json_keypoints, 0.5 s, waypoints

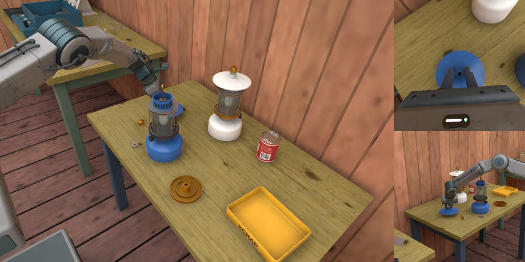R 777 185 55, 43 -32 -84, -57 -82 2, 26. Base. Camera 257 -586 661, 52 58 -63, 77 -64 5
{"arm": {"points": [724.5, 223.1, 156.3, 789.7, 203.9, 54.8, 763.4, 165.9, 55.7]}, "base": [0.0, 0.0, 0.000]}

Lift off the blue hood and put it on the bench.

{"arm": {"points": [723.9, 223.1, 131.5, 788.1, 202.0, 30.2, 764.7, 168.2, 30.8]}}
